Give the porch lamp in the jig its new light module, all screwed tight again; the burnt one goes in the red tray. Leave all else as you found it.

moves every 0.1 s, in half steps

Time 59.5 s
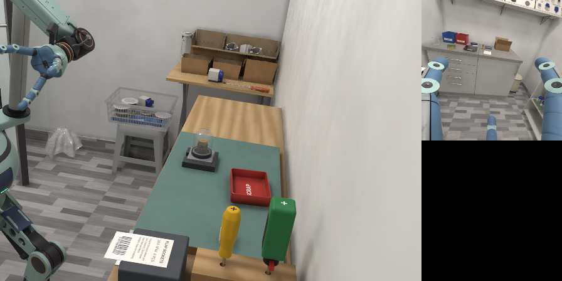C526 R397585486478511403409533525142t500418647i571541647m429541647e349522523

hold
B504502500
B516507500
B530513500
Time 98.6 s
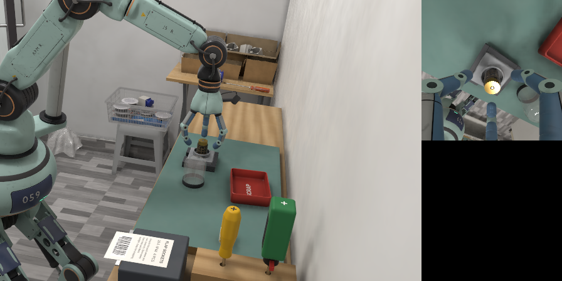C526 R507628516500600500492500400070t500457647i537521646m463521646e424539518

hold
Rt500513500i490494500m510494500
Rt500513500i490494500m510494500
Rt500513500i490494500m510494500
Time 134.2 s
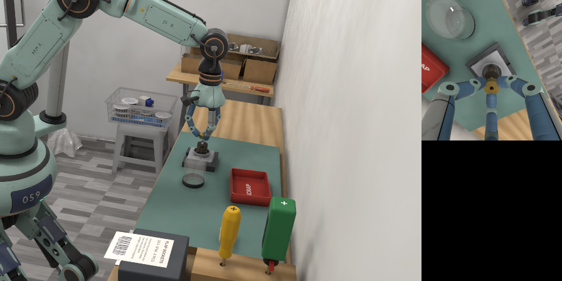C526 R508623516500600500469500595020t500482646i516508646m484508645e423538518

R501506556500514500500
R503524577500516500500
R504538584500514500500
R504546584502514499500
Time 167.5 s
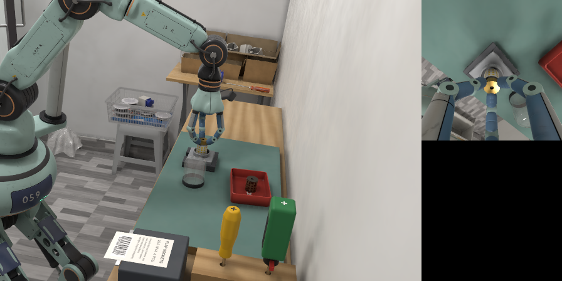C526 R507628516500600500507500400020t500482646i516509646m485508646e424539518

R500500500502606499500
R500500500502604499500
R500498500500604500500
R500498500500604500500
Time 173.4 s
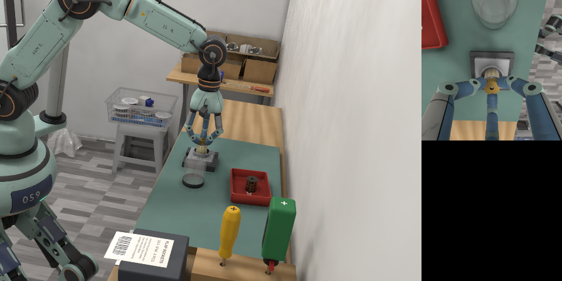C526 R507628516500600500426500567020t500482645i516508645m485510645e423539518

R500498500502604499500
R500498500500604500500
R500500500500604500500
R500500500502604499500
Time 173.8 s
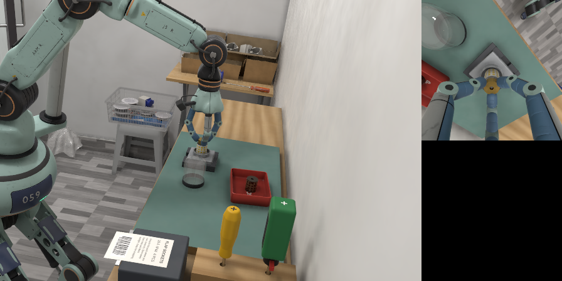C526 R507628516500600499495501600020t500482645i516508645m485509645e424539518

R500498500502604499500
R500498500502604499500
R500498500502604499500
R499498498503602500500
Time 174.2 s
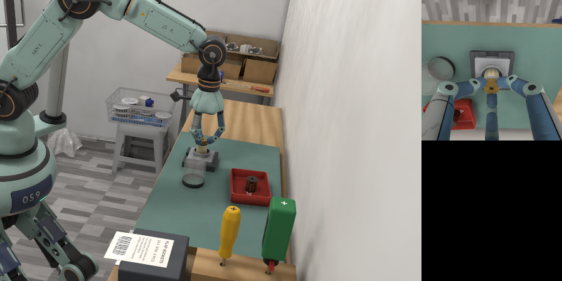C526 R508628516500600500567500574020t500482645i516508645m485509645e423539518

R499498498501602502500
R500500500500604500500i487494493m510491494
R501500502502604499500
R500498500502604499500
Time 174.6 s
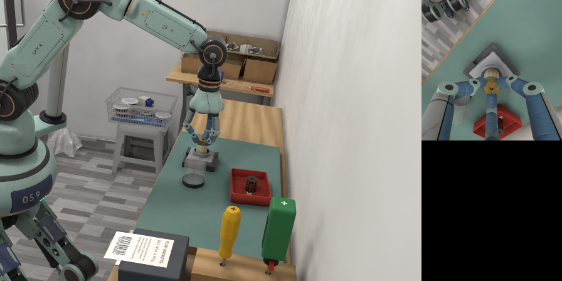C526 R507628516500600500600500506020t500482645i516509645m484509645e424539518

R500498500500604500500
R500500500500604500500
R500500500502604499500
R500498500502602499500
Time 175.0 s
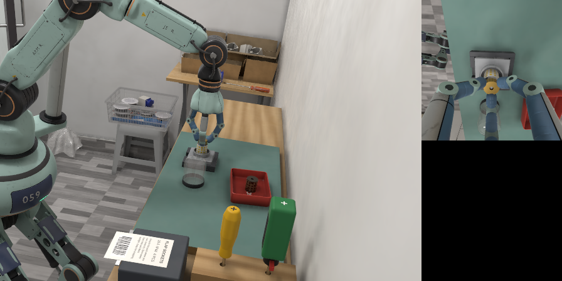C526 R508628516500600500575500434020t500482645i516509645m484509645e424539518

R498498501500604500500
R498498501500604500500
R500500500502604499500
R499500498502604499500
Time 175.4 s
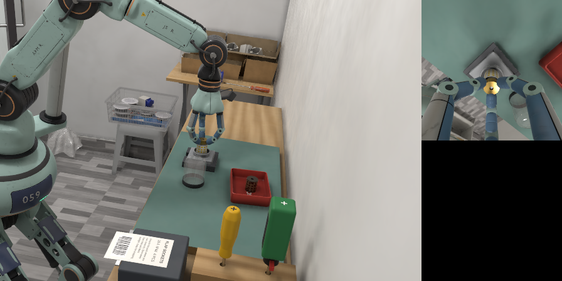C526 R507628516500600500507500400020t500482645i516509645m484509645e424539518

R500498500500604500500
R500498500500604500500
R500500500500604500500
R500500500500604500500
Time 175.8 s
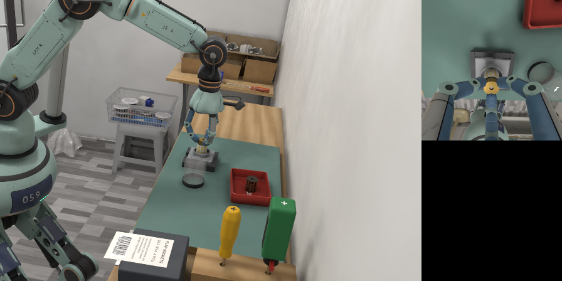C526 R507628516500600500434500425020t500482645i516509645m484508645e424539518

R500498500500604500500
R498498501499596498500
R500498500499560498500
R500498500500520500500
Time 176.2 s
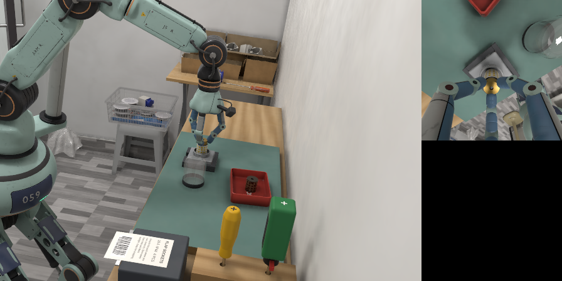C526 R507628516500600500402500479020t500482645i516509645m484508645e424539518

hold
hold
Rt500505498i494497497m505496497
Rt500501500i499500500m501500500
R500498500500496500500t500498500i502501500m498501500
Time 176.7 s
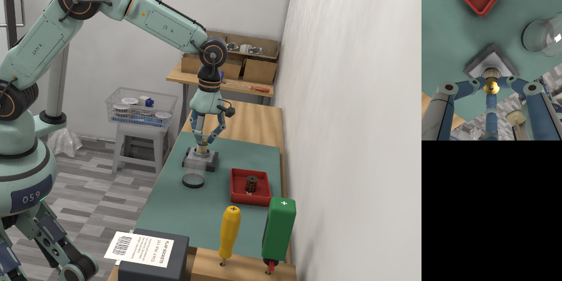C526 R507628516500600500402500481022t500481646i516509645m484509645e424539518

R500498500500484500500t500496500i503502500m497502500
R500500500500448500500
R500500500500412500500m498501500
R500500500500394500500t500498500i502501500m498501500
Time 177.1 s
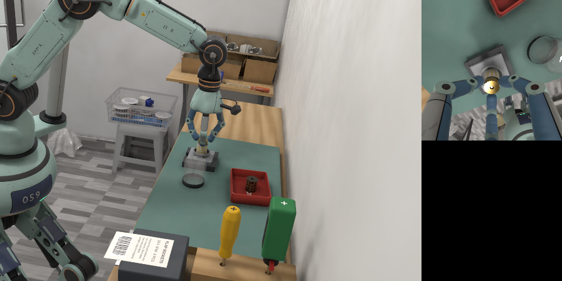C526 R508628516500600500416500446028t500477646i519511645m481511645e424539518

R500500500500390500500i503502501m497502501
R500500500498388501500t500498501
R500500500498390501500
R500500500500390500500
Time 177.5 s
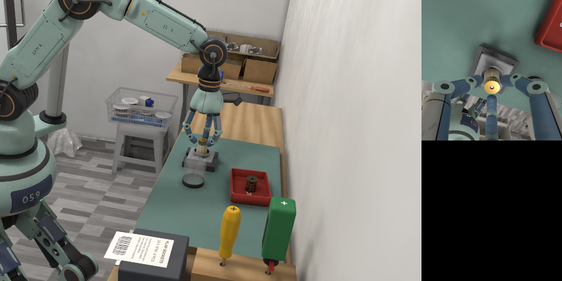C526 R508628516500600500483500401034t500475647i522513646m478512646e424539518

R499500498500390500500t500499500
R499500498498390501500
R500500500498390501500i501500500
R501500502500390500500
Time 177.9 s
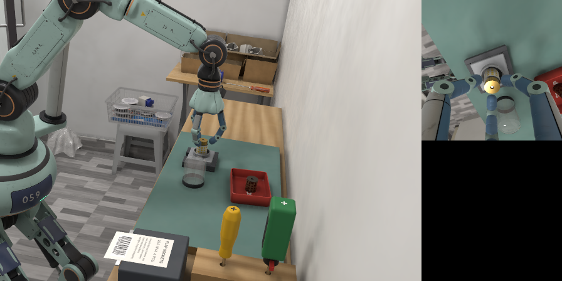C526 R507628516500600500562500421035t500474647i522513646m478513646e424539518

R500500500500390500500
R500500500498390501500
R500500500498390501500
R500500500498388501500
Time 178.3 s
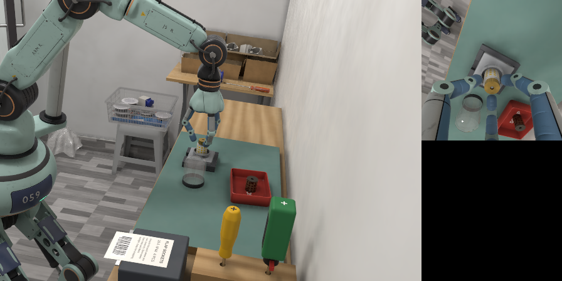C526 R507628516500600500600500493035t500474647i523513646m478513646e423539518

R500500500500390500500
R500500500500392500500
R500500500498392501500
R500500500498390501500
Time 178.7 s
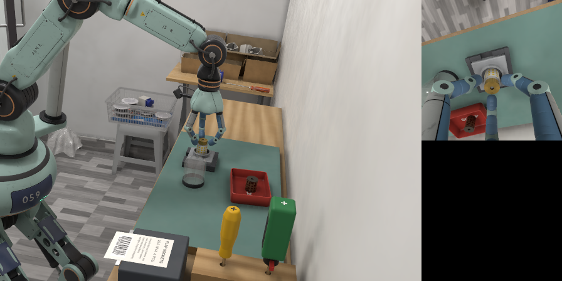C526 R507628516500600500573500568035t500474647i523513646m478513646e423539518

R500500500498388501500
R500500500498390501500
R500500500500390500500
R500500500500390500500
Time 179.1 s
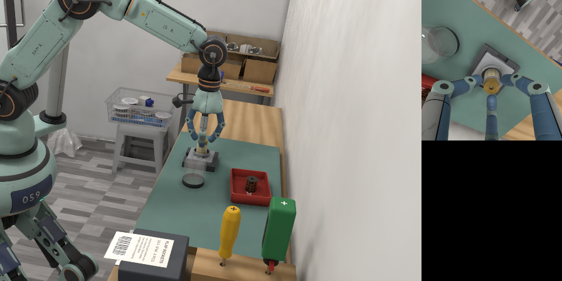C526 R507628516500600500499500600035t500474647i523513646m478513646e424539518

R500500500498390501500
R500500500498390501500
R500502500500390500500
R500500500500390500500
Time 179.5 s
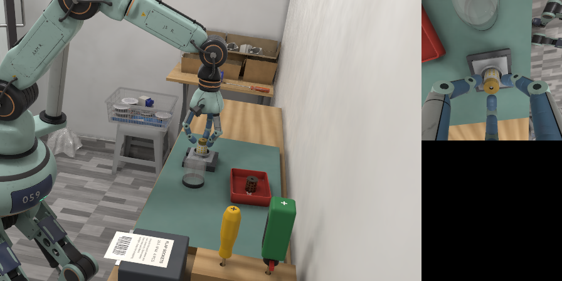C526 R507628516500600500425500566035t500474647i523513646m478513646e424539518

R500500500500396500500
R500500500500436500500
R500500500500478500500
hold
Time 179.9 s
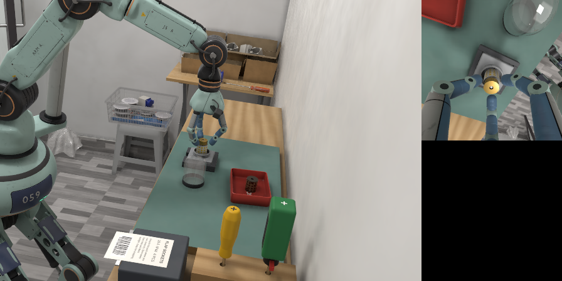C526 R507628516500600500403500523035t500474647i523513646m478513646e424539518

hold
Rt500512500i490495500m510495500
hold
Rt500502499i497499499m502499499
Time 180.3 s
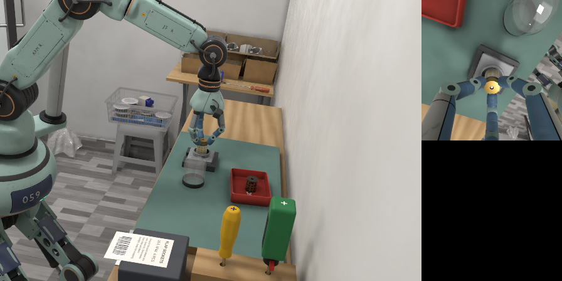C526 R508628516500600500403500523022t500481648i517510647m484510647e424539518

Rt500504497i494496496m506496496
Rt500510494i488493492m512492492
Rt500513494i485491492m515491492
R500500500500522500500i486492493
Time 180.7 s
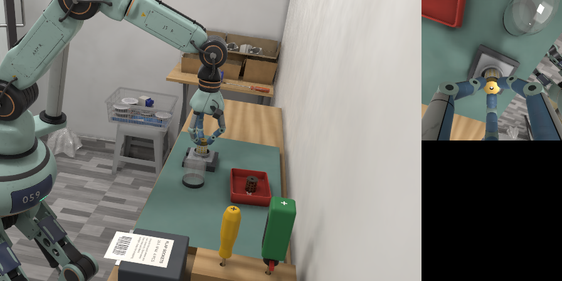C526 R507628516500600500403500525020t500482646i516509645m484509645e424539518

R500498500500564500500t500511495i487492493
R500498500500594500500
R500498500500602500500i486493493m512491493
R500500500500602500500
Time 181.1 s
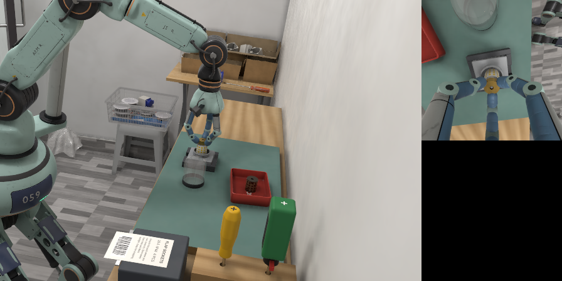C526 R508628516500600500441500581020t500482646i516508645m485510645e424539518

R500500500500602500500
R498500501502604499500
R497498500502604499500
R499498498500604500500
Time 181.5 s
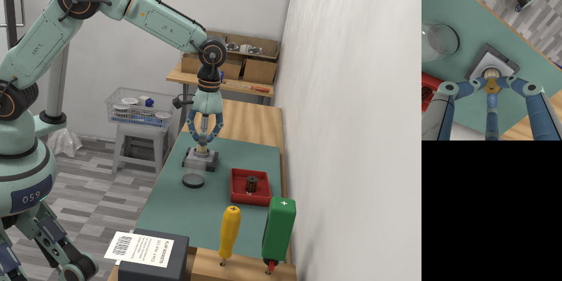C526 R507628516500600500515500599020t500482646i516508645m485510645e423539518

R500500500500604500500
R500500500500604500500
R500500500502604499500
R500500500502604499500i485494493m512490493
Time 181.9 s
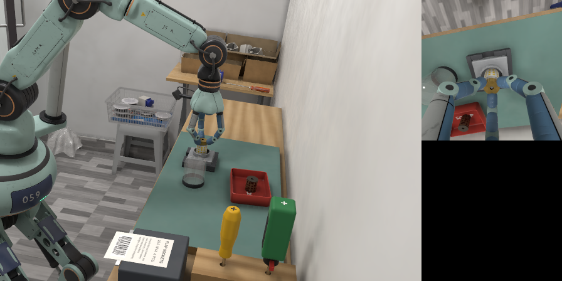C526 R508628516500600500580500559020t500482646i516508645m485509645e424539518

R500500500500604500500
R500500500500602500500
R500500500502604499500
R497498500502604499500
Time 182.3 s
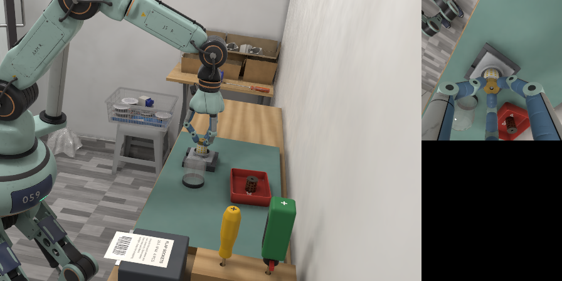C526 R508628516500600500599500485020t500482646i516509645m485509645e424539518

R498498501502602499500
R500500500502602499500
R500500500500604500500
R500500500500604500500
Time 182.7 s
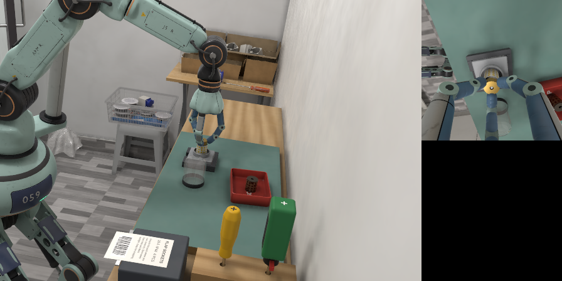C526 R507628516500600500560500420020t500482646i516509645m485509645e424539518

R500500500502602499500
R500498500502604499500
R500498500500604500500
R500500500500602500500
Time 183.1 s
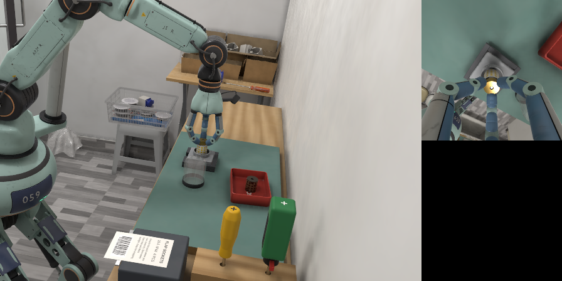C526 R508628516500600500486500401020t500482646i516509645m485509645e424539518

R498500501502604499500
R498498501502604499500
R500498500500602500500
R500500500500604500500
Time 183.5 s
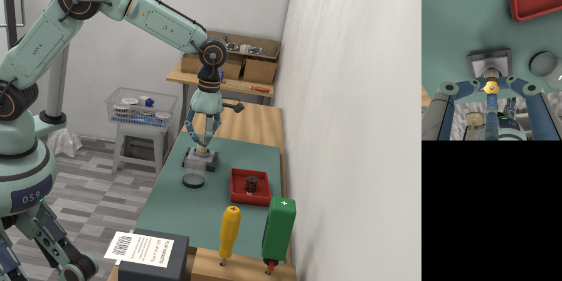C526 R507628516500600500421500439020t500482646i516509645m485509645e424539518

R500500500500604500500i487492493m512489493
R500498500500580500500
R500498500500538500500
hold
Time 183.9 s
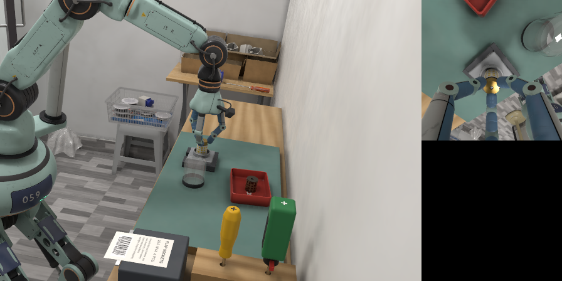C526 R507628516500600500402500481020t500481646i516508645m485508646e424539518

hold
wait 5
Rt500506498i493497497m506495497
Rt500501500i499500500m501500500
R500498500500496500500t500498500i502501500m498501500
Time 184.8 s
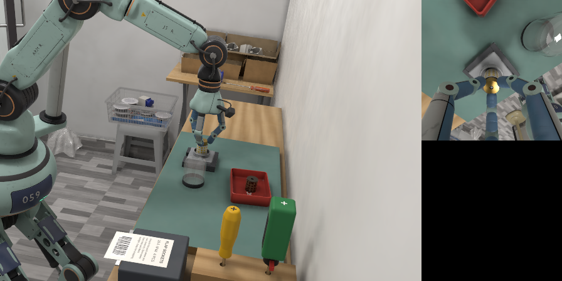C526 R507628516500600500402500480022t500480647i517509646m484510646e424539518

R500498500500486500500t500496500i503502500m496502500
R500500500500448500500t500496499i503502499
R500500500500410500500
R500500500500394500500t500498500i503502500m497502500
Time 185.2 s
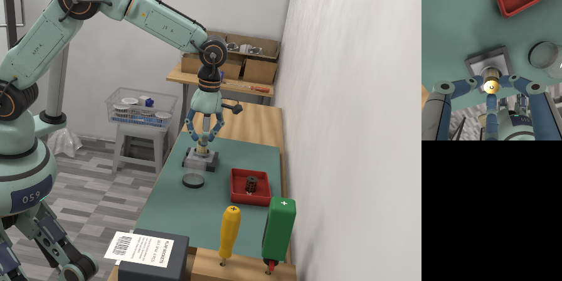C526 R507628516500600500422500438030t500476646i520511645m480511646e424539518

R500500500500392500500t500498501i502502501
R500500500498390501500
R500500500498390501500i501501501
R500500500500390500500m499501501
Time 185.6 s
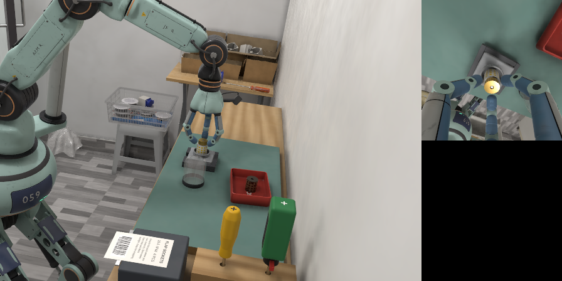C526 R508628516500600500493500400035t500474647i522513646m478512646e424539518

R500500500500390500500
R500500500500390500500
R500500500500390500500
R500500500498390501500
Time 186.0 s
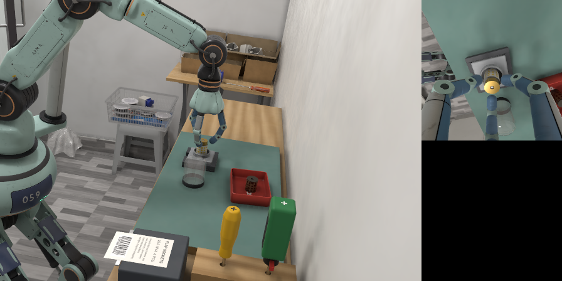C526 R507628516500600500569500428036t500474647i522513647m477513647e424539518

R500500500498390501500
R500500500500390500500
R500500500500390500500
R500500500498390501500
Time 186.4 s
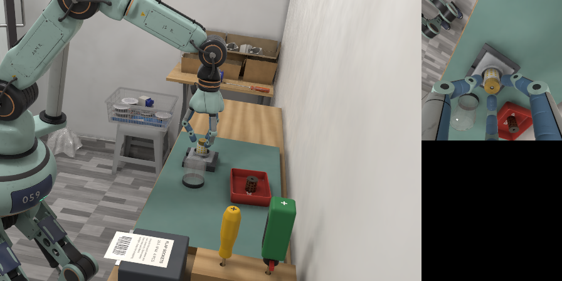C526 R507628516500600500600500503036t500474647i522513647m477513647e423539518

R500500500498392501500
R500500500500390500500
R500500500500390500500
R500500500498390501500
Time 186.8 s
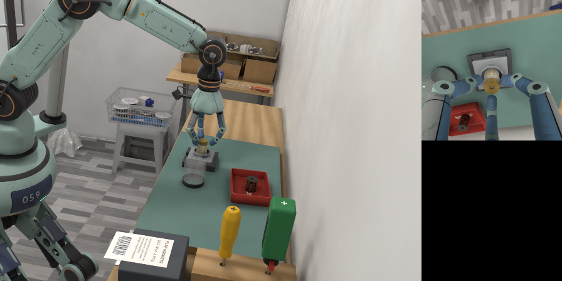C526 R507628516500600500565500576036t500474647i522513647m477513647e423539518

R500500500498390501500
R500500500498392501500
R500500500500390500500
R500500500500390500500
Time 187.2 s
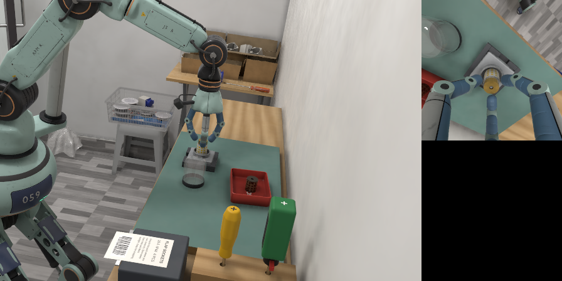C526 R507628516500600500489500599036t500474647i522513647m477513647e424539518

R500500500500388500500
R500500500498390501500
R500500500497390500500
R500500500500390500500
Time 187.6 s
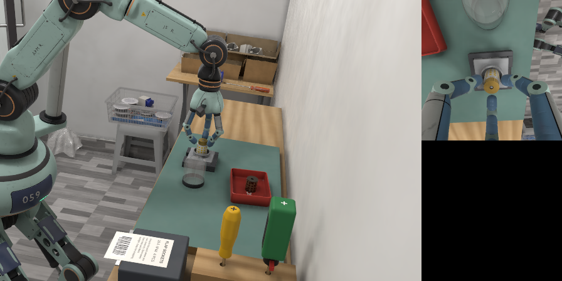C526 R507628516500600500419500559036t500474647i522513647m477513647e424539518

R500500500500396500500
R500500500500436500500
hold
hold
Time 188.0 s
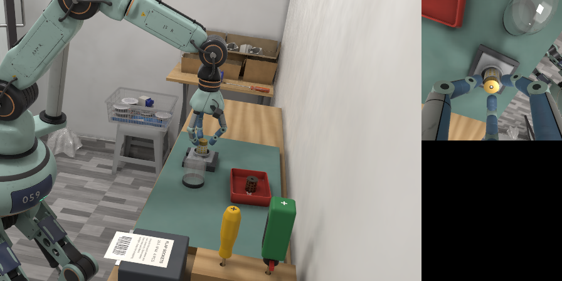C526 R507628516500600500403500523036t500474647i522513647m477513647e424539518

R500500500500500500500
hold
Rt500506500i495497500m506496500
Rt500504499i498499499m502498499
Rt500506498i493496497m508495497
Rt500505500i496498500m505497500
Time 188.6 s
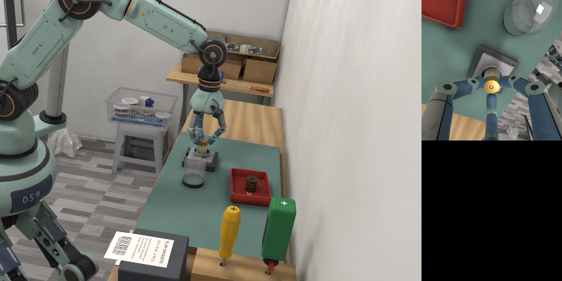C526 R507628516500600500403500523024t500480646i517510645m483510645e424539518

Rt500499501i498499501m503499501
Rt500500499i500499500m501500500
Rt500506497i493496496m507496495
Rt500511495i488493493m512493492
R500500500500508500500t500508497i492495496m509495495
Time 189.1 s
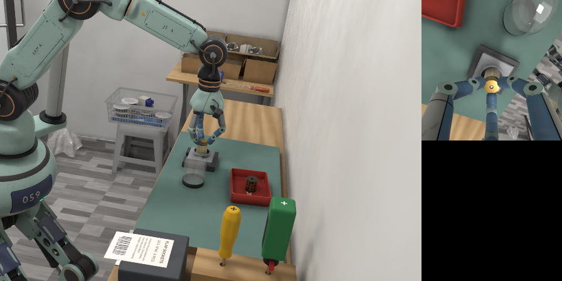C526 R507628516500600500403500523021t500481646i516510645m484509645e424539518

R500500500500544500500i492495496
R500500500500582500500
R500500500500602500500t500508497i490495495m509494495
R499500498502606499500t500509496i488495494m510492494
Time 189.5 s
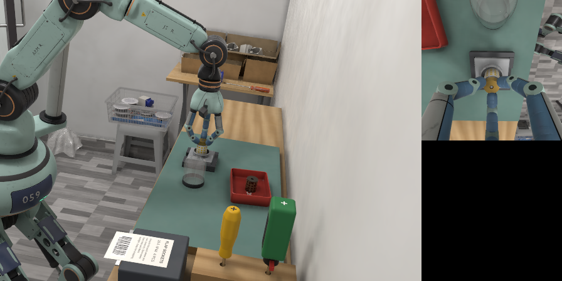C526 R507628516500600500427500568021t500481646i516509645m485509645e424539518

R499500498502606499500t500510495i487494493m512491493
R500500500500606500500
R500500500500606500500
R500500500500606500500
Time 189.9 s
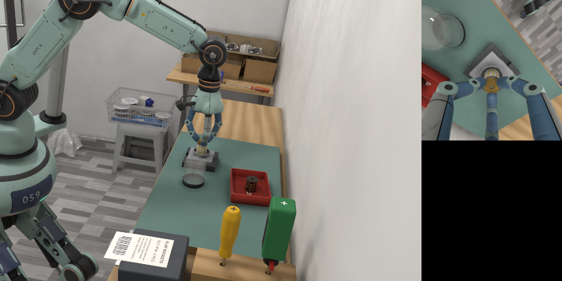C526 R508628516500600500498500600020t500481645i516509645m485509645e424539518

R499500498502606499500
R500500500502606499500
R498498501500606500500
R498500501500606500500
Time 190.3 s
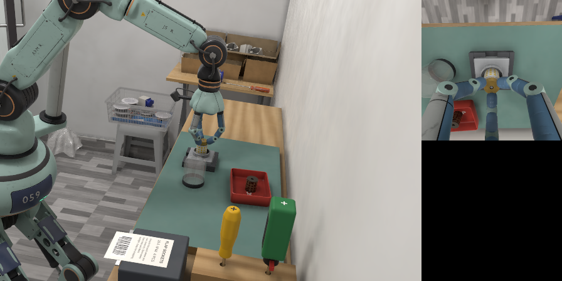C526 R507628516500600500570500571020t500481645i516509645m485509645e424539518

R500500500502606499500
R500500500502606499500
R500500500502606499500
R500500500502604499500
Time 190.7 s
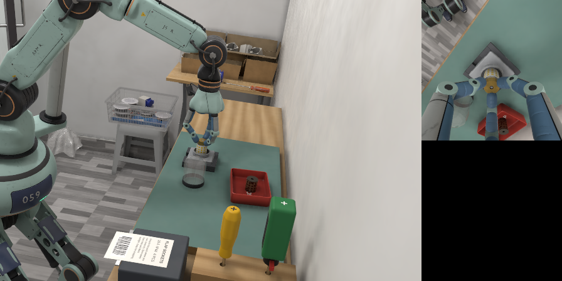C526 R508628516500600500600500499020t500482645i516509645m485509645e424539518

R500500500502604499500
R500500500500606500500
R500498500500606500500
R500500500502606499500
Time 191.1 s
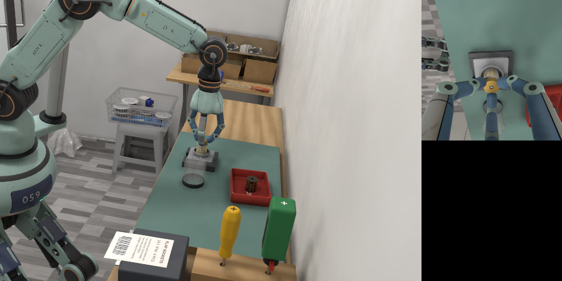C526 R507628516500600499569500428020t500481645i516509645m485509645e424539518

R500500500502604499500
R500498500502604499500
R500500500502608499500
R500500500500606500500
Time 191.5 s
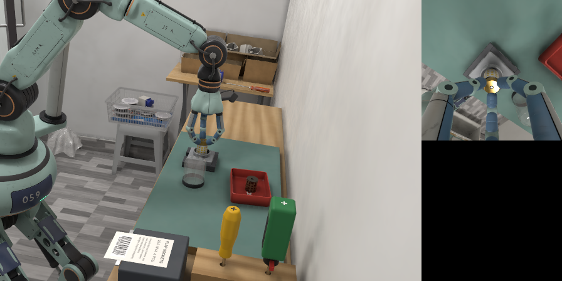C526 R508628516500600500498500400020t500481645i516509645m485509645e424539518

R498500501500606500500
R500500500502606499500t500509496i487494493m511490493
R500498500502606499500
R500500500500600500500
